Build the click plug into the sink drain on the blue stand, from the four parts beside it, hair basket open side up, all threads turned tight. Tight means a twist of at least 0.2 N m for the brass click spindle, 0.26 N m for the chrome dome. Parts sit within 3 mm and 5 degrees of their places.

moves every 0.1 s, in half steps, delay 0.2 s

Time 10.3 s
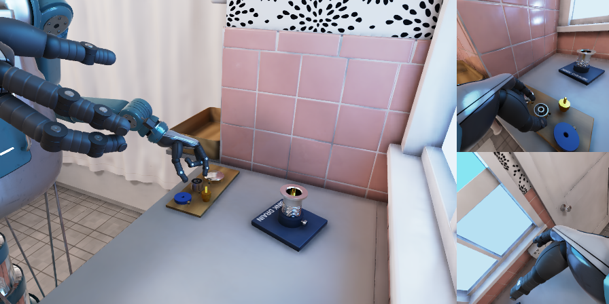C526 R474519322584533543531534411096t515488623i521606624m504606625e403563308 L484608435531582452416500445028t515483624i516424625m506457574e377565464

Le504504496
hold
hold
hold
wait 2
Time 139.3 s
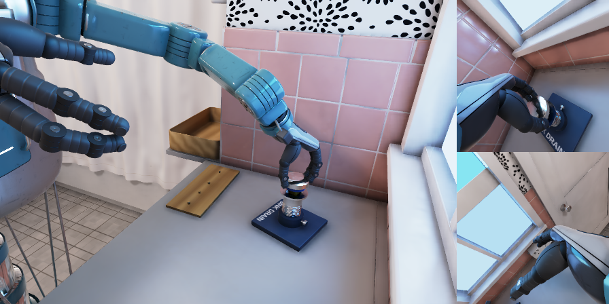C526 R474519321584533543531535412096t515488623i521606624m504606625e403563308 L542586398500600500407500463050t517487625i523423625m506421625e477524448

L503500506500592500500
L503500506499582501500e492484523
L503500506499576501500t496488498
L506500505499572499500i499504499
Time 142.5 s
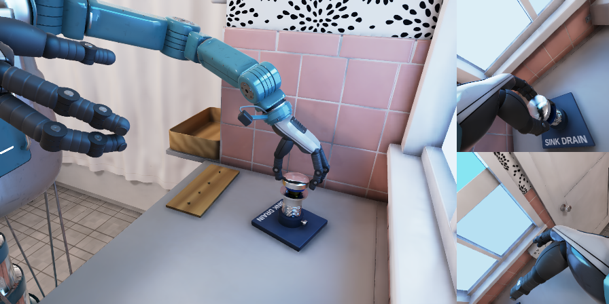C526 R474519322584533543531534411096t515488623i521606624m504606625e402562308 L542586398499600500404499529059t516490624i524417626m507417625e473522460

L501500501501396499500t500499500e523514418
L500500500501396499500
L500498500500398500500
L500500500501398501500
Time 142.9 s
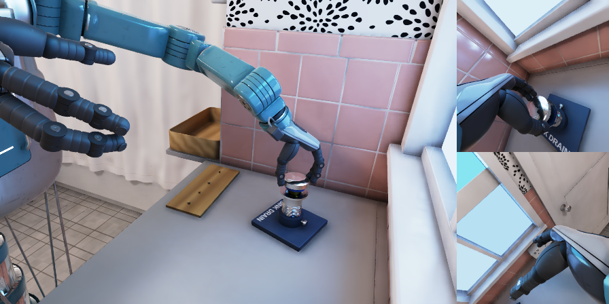C526 R474519322584533542531534411096t515488623i521606624m504606625e403562308 L543586399500600499409500459059t515491624i524417626m507417625e477526447

L497502500501406501500t501498500
L497500500501442501500t501497500
L497500500t501498500
Lt500499500
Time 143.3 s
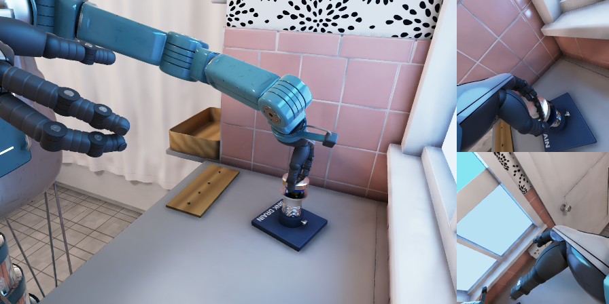C526 R474519322584533542531534411096t515488623i521606624m504606625e403562308 L543586399500600500459500409059t515491624i524417626m507417625e479528425

Lt500501500
Lt499500500
Li500505500m500505500
L501500501
L501500501500502500500i500505500m500505500
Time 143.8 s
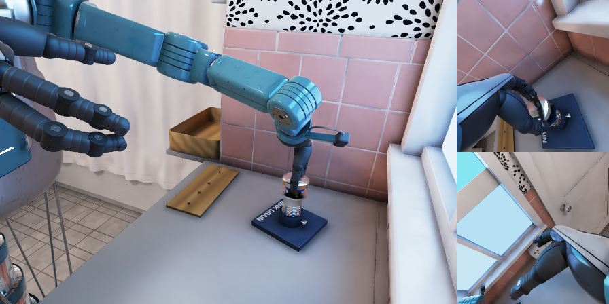C526 R474519322584533543531534411096t515488623i521606624m504606625e403562308 L542586399500600500467500406058t515490624i524417626m507417625e479528422

L500500500500504500500t500498500i500500499m499500500
L500502500500528500500t501490499i500503499m499503499
L503500500500566500500t501481498i499507499m499507498e499498581
L501500501500592500500t501478497i499509499m500510498
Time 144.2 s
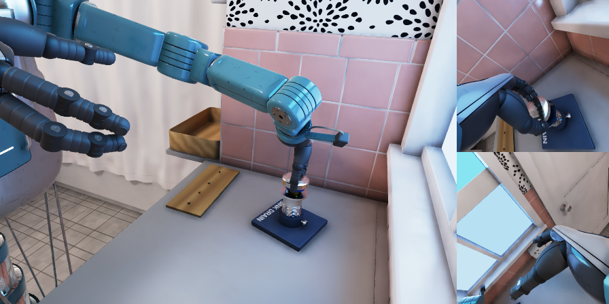C526 R474519322584533543531534411096t515488623i521606624m504606625e403563308 L542586399500600500466500406054t515490624i524421625m507421625e479528422

L500500503499602499500
L500500503500602500500t500477496i499509499m500511498e483484604
L500500503500602500500m500510498
L501500501499604501500t499477496
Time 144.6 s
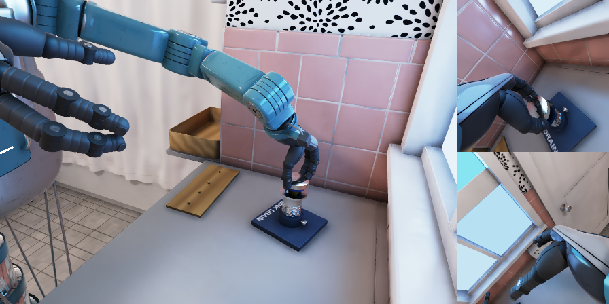C526 R474519322584533543531534412096t515488623i521606624m504606625e402562308 L542586398500600500420500440050t516487624i524423625m506422625e478528441

L500500503499604501500
L500500503500596500500e485478549
L502502504500588500500t498478497
L502502504500580500500
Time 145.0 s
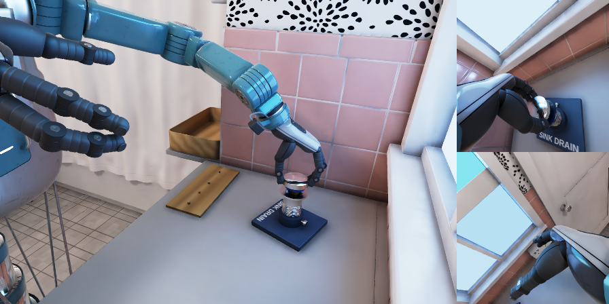C526 R474519322584533543531534412096t515488623i521606624m504606625e402562308 L542586398499600500401499510049t517487624i524423625m506422625e474524458

L503500503499576499500
L504502504500574500500t497480497
L504502504500574500500m501509498
L504502504500578500500t496481497i499508499
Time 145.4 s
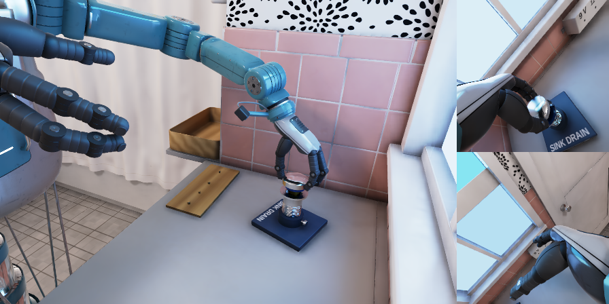C526 R474519322584533543531534411096t515488623i521606624m504606625e403563308 L542586398500600501424500565049t516487625i524423625m506422625e472522461

L506502503500580500500
L504500501497558500500i499508499
L504500501499526499500
hold
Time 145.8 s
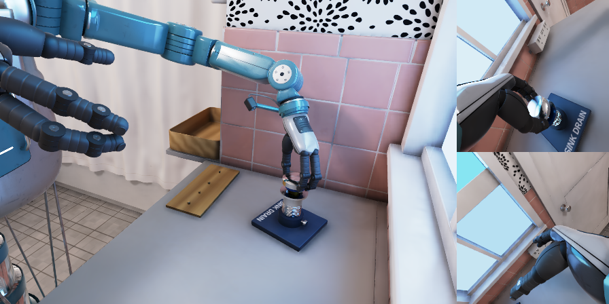C526 R474519322584533543531534411096t515488623i521606624m504606625e403563308 L542586398500600501469499595050t516487625i524423625m507422625e475525453

L504500501500502500500
hold
hold
L500502500t497482497
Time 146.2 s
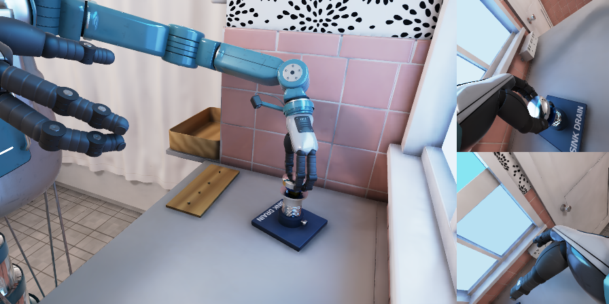C526 R474519322584533543531534411096t515488623i521606624m504606625e403563308 L542586398500600500481500598050t515487624i524423625m507422625e476526450

hold
L503500500
hold
L500500500
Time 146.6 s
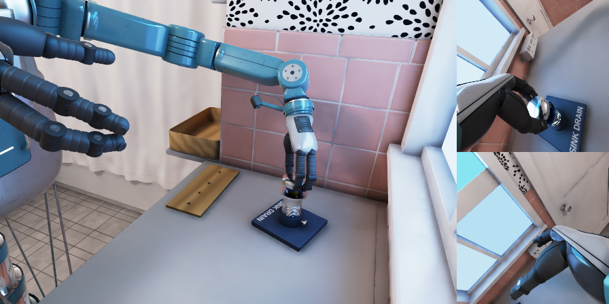C526 R474519322584533543531534411096t515488623i521606624m504606625e403563308 L541586398500600500481500598050t514487624i524423625m507422625e476526450

hold
hold
hold
L504500501500498500500t500485498i499506499m500508498
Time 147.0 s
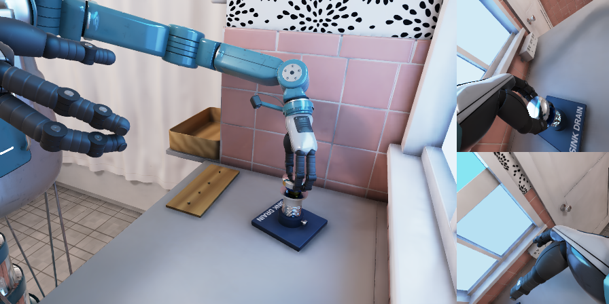C526 R474519322584533543531534411096t515488623i521606624m504606625e403563308 L541586398500600500481500598050t513487624i524423625m507421625e476526450

L507500501500490500500t500494500i500503500m500503500
L509500502503462500500t500501500i500499500m500499500
L509502502503434500500
L504502504500424500500t499501500i499498500m500498500
L501500501499426499500t499502500i499499500m500498500
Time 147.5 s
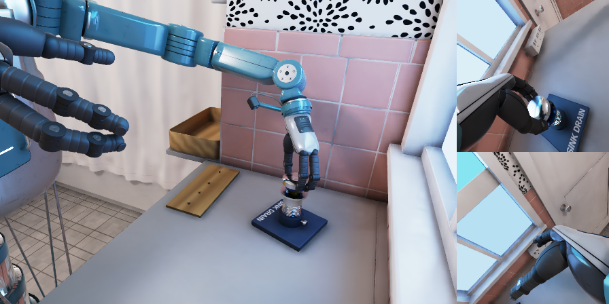C526 R474519322584533543531534411096t515488623i521606624m504606625e403563308 L542586398500600501464499593053t514489624i525421625m507420625e475525453

L499500499499428499500t500503500i499498500m500497500
L499498499499428499500t500502500i500498500
L500500500499424499500
L501500501500420500500t501500500i500498500
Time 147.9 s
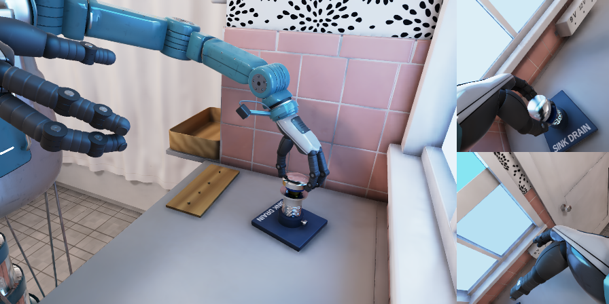C526 R474519322584533543531534411096t515488623i521606624m504606625e403563308 L542587398500600501421499562057t513491624i524419625m507418625e473522461

L501500499500410500500t501499500
L503498500499402499500m499500500
L503498500499398499500t501499500
L501500501500398500500e523516418
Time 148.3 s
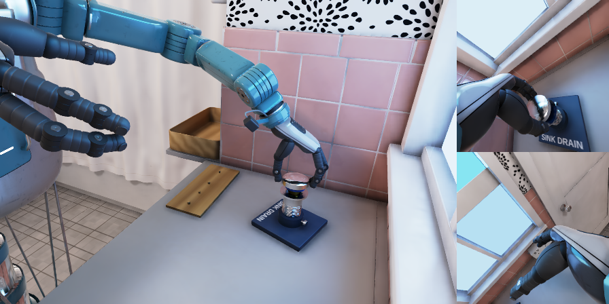C526 R474519322584533543531534411096t515488623i521606624m504606625e403563308 L542587399499600500400499505059t514491624i524417625m507417625e473524459

L500500500501398501500t501499500
L500500500503398500500t501498500
L499500499500396500500
L499500499500404500500
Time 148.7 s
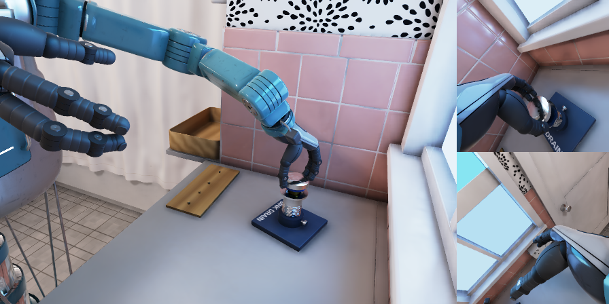C526 R474519322584533542531534411096t515488623i521606624m504606625e403562308 L543586399500600499422500437059t514491624i524417625m506417625e478527443

L497502500501440501500t501498500
L497502500501476501500t501498500
L499500501t501499500
hold
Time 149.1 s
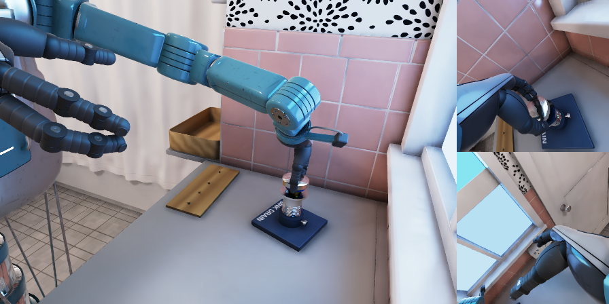C526 R474520321584533542531534411096t515488623i521606624m504606625e403562308 L542586399500600500467500406058t515490624i524417625m506417625e479529423

hold
L500500500500502500500i500505500m500505500
L501500501500504500500
Lt500499500i500505500m500505500
L500500500500510500500t500497500i499500500m500501500e503494514
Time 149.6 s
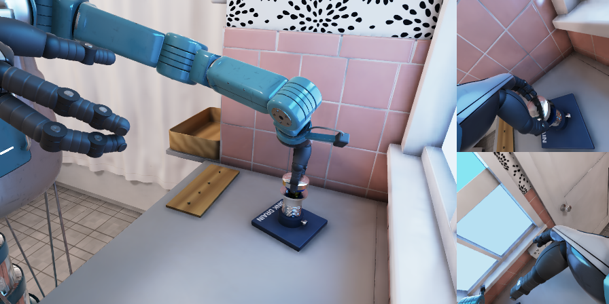C526 R474519322584533543531534411096t515488623i521606624m504606625e403563308 L542586399500600500468500405057t515490624i524418625m506418625e479529422

L501500499500546500500t500489500i499503500m500503499
L503500500500584500500t501481498i499507499m500507498
L501502501500604500500t501478497i500510499m500510497
L500502500500608500500e485486611
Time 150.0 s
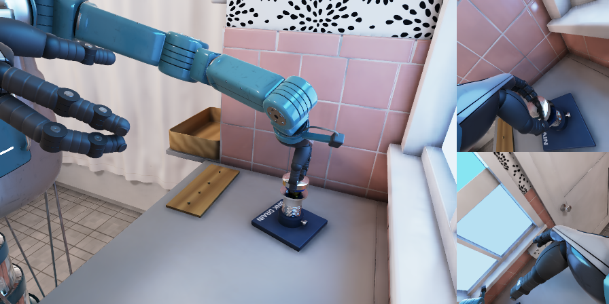C526 R474520321584533543531535412096t515488623i521606624m504606625e403563308 L542586399500600500454500411053t515489624i523421625m506421625e479528427

L500500500500608500500t501477497i499510499m500511498
L501500501499608501500
L501502501499610501500
L499502501499606499500
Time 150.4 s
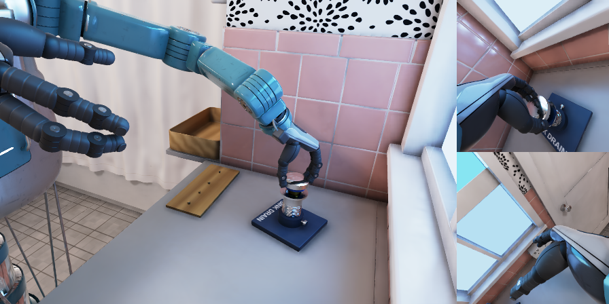C526 R474519322584533543531534412096t515488623i521606624m504606625e403563308 L542586398500600500405500468050t516488625i524423625m506422625e476526449

L500502503499588499500e487482534
L501502501500568500500t499479496m500510497
L501502501500558500500
L501502501500556500500
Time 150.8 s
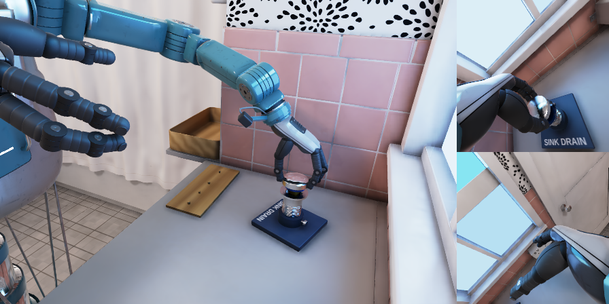C526 R474519322584533543531534411096t515488623i521606624m504606625e403563308 L542586398500600500408500539050t516487625i523422626m506422625e472523461

L503500503500556500500t499480497m500510498
L503500503500556500500
L503500503500556500500
L503500503500556500500
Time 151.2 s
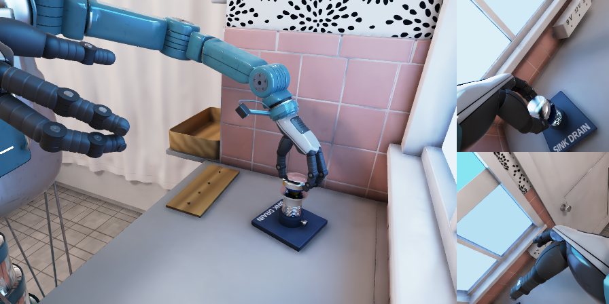C526 R474519322584533543531534411096t515488623i521606624m504606625e402562308 L542586398500600500432500573050t516487624i523422626m506422625e473522461

L503500503500556500500
L504500501500552500500t498481497i500510498
L503500500500534500500t497481497
hold
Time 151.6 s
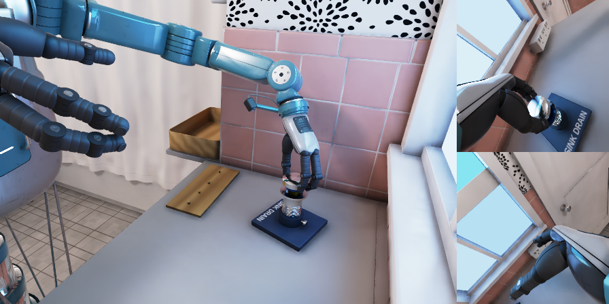C526 R474519322584533543531534411096t515488623i521606624m504606625e402562308 L542586398500600500466500594050t516487624i524422626m506422625e475525454

hold
hold
L504500501500498500500t498485498i499507499m500507498
L504500501500490500500t499495500i500502500m500503500
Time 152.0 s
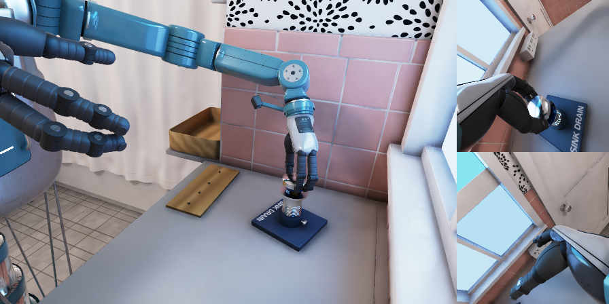C526 R474519322584533543531534411096t515488623i521606624m504606625e402562308 L542586398500600500481500598050t516487624i525422625m506422625e476526450

L503500503500464500500t500501500i500499500m500499500
L503500503501436501500t500501500i500499500m500499500e484482556
L501500501500424500500t501502500i500498500m500498500
L500500500499424499500t501502500i500498500m500498500
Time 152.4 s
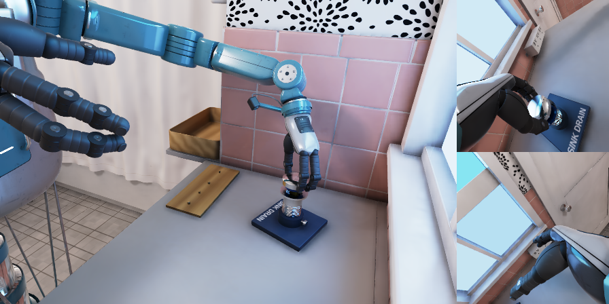C526 R474519322584533543531534411096t515488623i521606624m504606625e402562308 L542587398500600501464499593053t515489625i525421625m506421626e475526453

L499500499497428500500t501503500i499498500m500497500
L499500499499428501500t500502500i499498500
L500500500500422500500t499500500
L503498500499416499500
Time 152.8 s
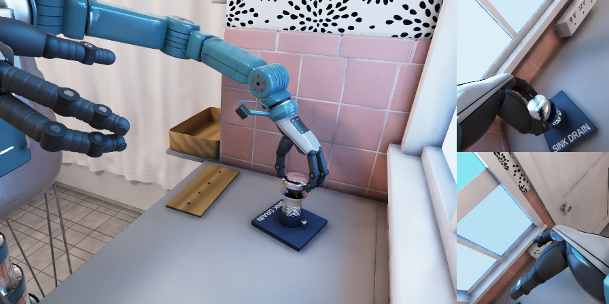C526 R474519322584533543531534411096t515488623i521606624m504606625e402562308 L542587398500600500421500562058t516491625i525418625m506418625e473521461

L503498500499408499500
L503500500500398500500t500499500
L503500500500390500500t500499500
L501500501501388499500
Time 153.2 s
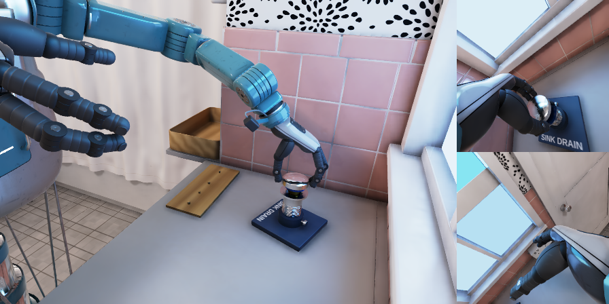C526 R474519322584533543531534411096t515488623i521606624m504606625e403562308 L542586399500600500400500504059t515491625i524417625m506417625e474523459

L500500500501388499500
L500500500500388500500e518508386
L497500500501412501500t500498500
L497500500501456501500
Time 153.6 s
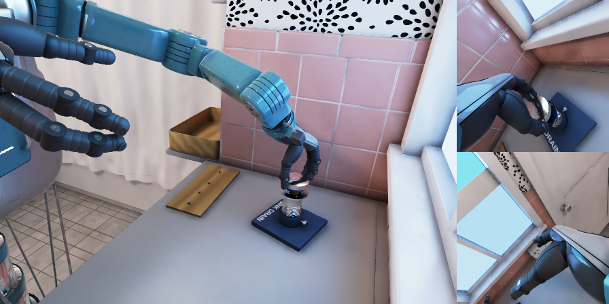C526 R474519322584533542531534411096t515488623i521606624m504606625e403562308 L543586399501600499428500431059t515491624i524417625m506417625e478528441

hold
L499502501500498500500
hold
hold
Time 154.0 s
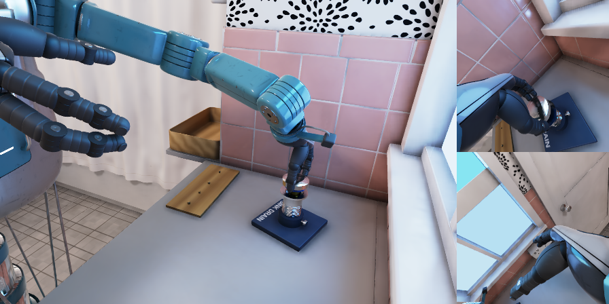C526 R474519322584533543531534411096t515488623i521606624m504606625e403563308 L542586399500600500452500413058t515490624i524417625m506417625e479528429

L500500500
hold
Li500505500m500505500
L501500499
L501500499500502500500i500505500m500505500
Li500505500m500505500
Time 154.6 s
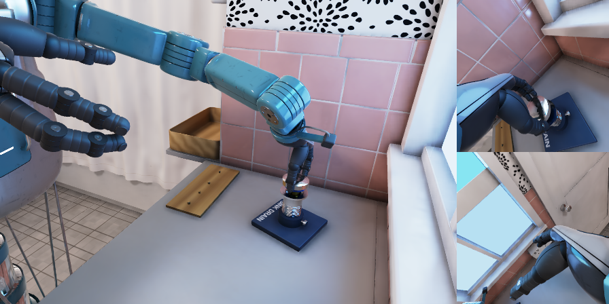C526 R474519322584533543531534411096t515488623i521606624m504606625e403563308 L542586399500600500452500412057t515490624i524418625m506418625e479528429

L501500499500502500500i500505500m500501500
L501500499500502500500t501494500i499502500m500503499
L500500497500508500500t501480498i499507499m500509498
L499500499500518500500t502467493i498514497m500515495
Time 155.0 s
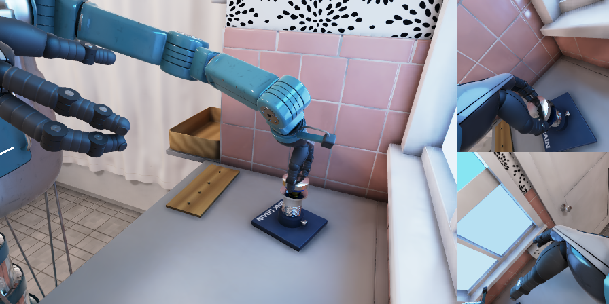C526 R474519322584533543531534411096t515488623i521606624m504606625e403563308 L542586399500600500451500413053t515490624i524423625m506422626e479528429

L500500500500526500500t502466492i498516497m500517495
L500500500500528500500t502465491i498519496m499519494
L500498500500528500500
L501498501500526500500
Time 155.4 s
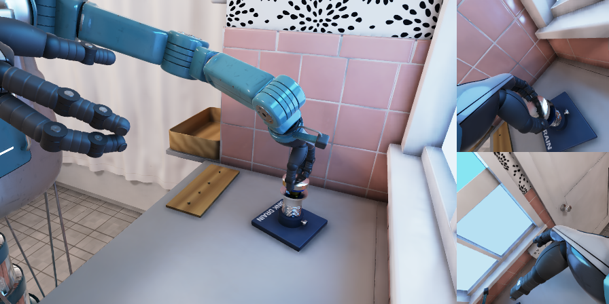C526 R474519322584533543531534411096t515488623i521606624m504606625e403563308 L542587398500600500441500419049t516487624i524423625m506422625e479528432

L501500501500526500500t501466491
L500500500500528500500
L500498500500528500500
L500498500500528500500
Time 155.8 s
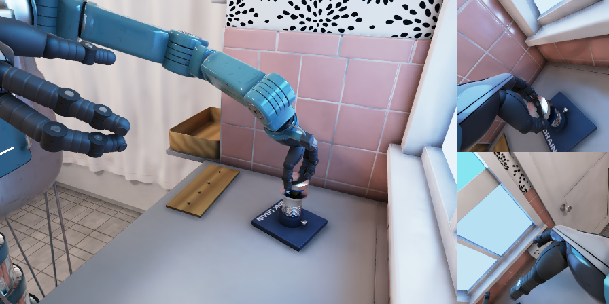C526 R474519322584533543531534411096t515488623i521606624m504606625e403563308 L542586398500600500427500432048t516487624i524424625m505423625e478528438

L500500500500528500500
L500498500500528500500e497488527
L501498501500528500500t499465491m501518495
L501500501500528500500
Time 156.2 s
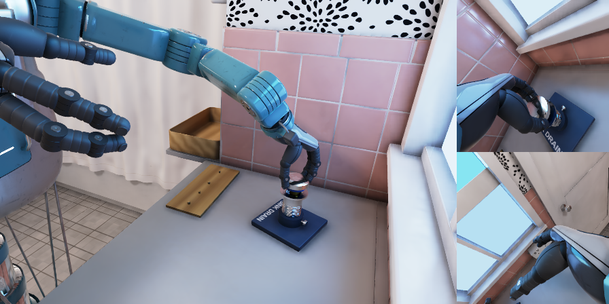C526 R474519322584533543531534411096t515488623i521606624m504606625e403563308 L542586398500600500414500448048t517487624i524424625m505423625e477527444

L500498500500524500500
L500498500500516500500
L500500500500512500500t497465491
L500500500500510500500
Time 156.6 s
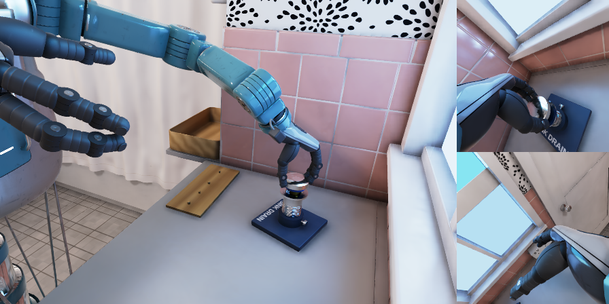C526 R474519322584533543531534411096t515488623i521606624m504606625e403563308 L542586398500600500406500465048t517487624i524424625m506424625e477526449

L501498501499510501500
L501498501499510501500
L500500500500510500500
L500500500500512500500
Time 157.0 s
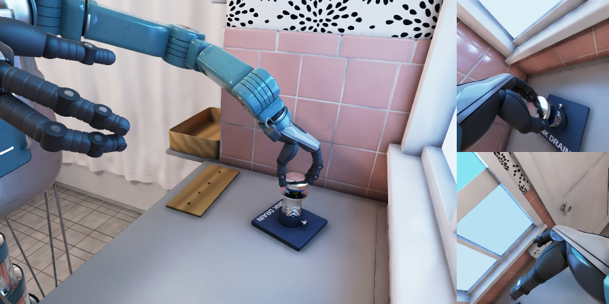C526 R474519322584533543531534411096t515488623i521606624m504606625e403563308 L542586398500600500404500472048t517487624i524424625m506424625e476525450

L500498500500512500500t496465491i499517496
L500498500500510500500
L501500501500510500500
L501498501500512500500
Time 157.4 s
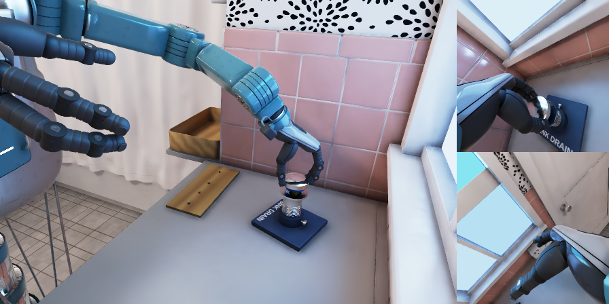C526 R474519322584533543531534411096t515488623i521606624m504606625e403563308 L542586398500600500402500478048t517487624i524424625m506424625e476525452

L500498500500512500500
L500500500500510500500t495464491
L500498500500510500500
L501498501500512500500
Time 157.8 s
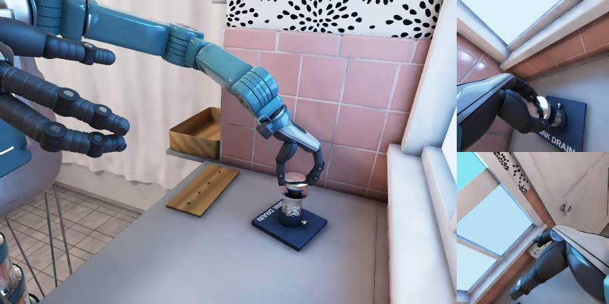C526 R474519322584533543531534411096t515488623i521606624m504606625e403563308 L542586398500600500401500485048t517487624i524424625m506424625e475525453

L501500501500512500500
L501498501500512500500
L501498501500512500500
L501498501499512499500t494464491
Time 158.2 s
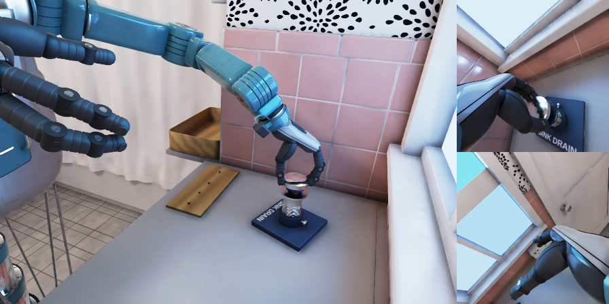C526 R474519322584533543531534411096t515488623i521606624m504606625e403563308 L542586398500600500400500491048t517488624i524425625m506424625e475525454

L501498501499512499500
L501498501500512500500
L500500500500500500500
hold
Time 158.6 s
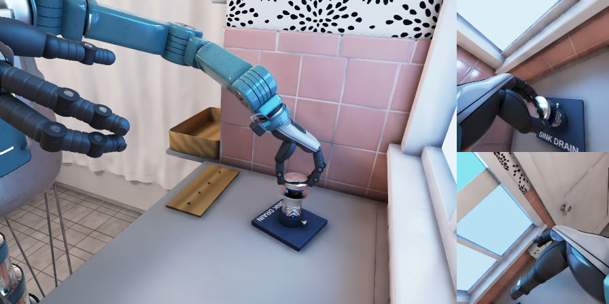C526 R474519322584533543531534411096t515488623i521606624m504606625e403563308 L542586398500600500400500498048t517488625i524425625m506424625e474525456

Lt493464491m500517495
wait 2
Lt497466492i499515497m500516495
Lt497483498i499507499m500508498
Lt500501500i499500500m500500501
Li500499500m500499500
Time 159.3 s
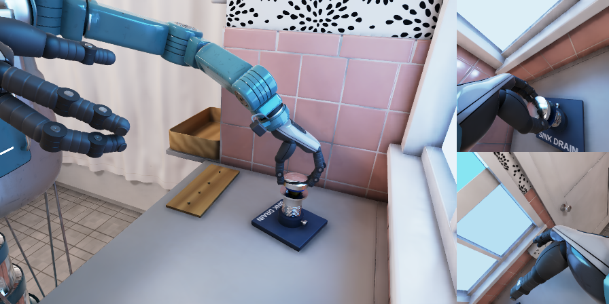C526 R474519322584533543531534411096t515488623i521606624m504606625e403563308 L542586398500600500400500497049t516488624i525425625m506424626e474525456

L500496500t499501500i500498500m500498500
L499480501t499501500i500498500m500498500
L499458501t499502500i500497500m500497500
L490446502496496499500t499506499i500491500m500492499
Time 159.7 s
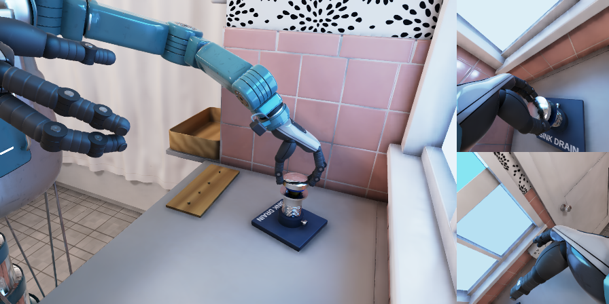C526 R474519322584533543531534411096t515488623i521606624m504606625e403563308 L543586398500600500400500497054t516491625i524422625m506422626e474525456

L479448505491490498500t499509499i500487500m500487499
L473458508484482496500t499509500i500487500m500487500
L468468511481476497500
L464474510480474495500t500502500m500496500
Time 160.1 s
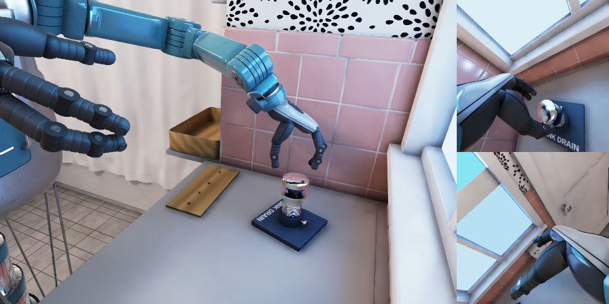C526 R474519322584533543531534411096t515488623i521606624m504606625e403563308 L540575399502600496400502493071t515497624i524412626m506412625e474521460

L461476510479474494500
L459476512479474494500
L459476512480476495500
L461476510480476495500
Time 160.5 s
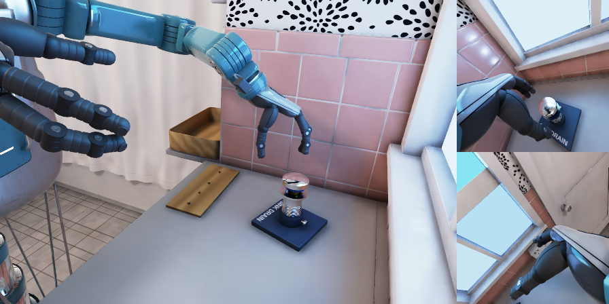C526 R474519322584533543531534412096t515488623i521606624m504606625e403563308 L532569400509598481404504474080t515501624i524406625m506405625e470520467

L461476510480474495500
L461476510479474497500
L464478510480478495500e484486523
L478486507487486496500
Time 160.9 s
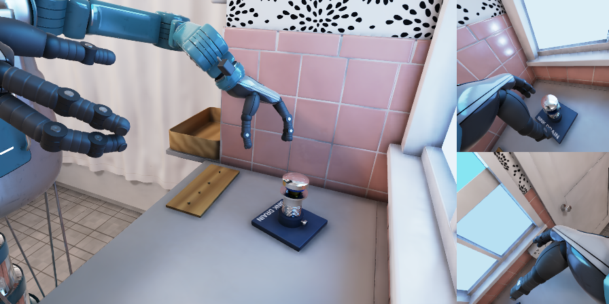C526 R474519322584533543531534411096t515488623i521606624m504606625e403563308 L524564402517593469410502456080t515501624i524406625m506405625e465519473

hold
hold
hold
hold
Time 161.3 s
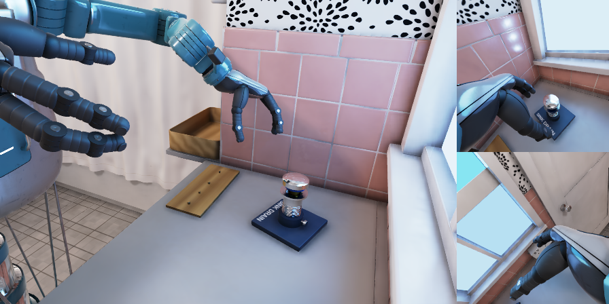C526 R474519322584533543531534411096t515488623i521606624m504606625e403563308 L520561403522590464415500448080t515501624i524406625m506405625e463517477

hold
hold
hold
hold
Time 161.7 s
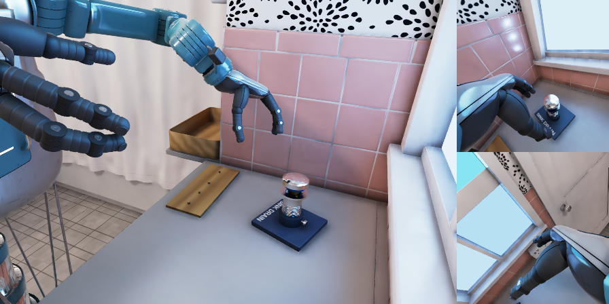C526 R474519322584533543531534411096t515488623i521606624m504606625e403563308 L520561403522591464415500448080t515501624i524406625m506405625e463517476

hold
hold
hold
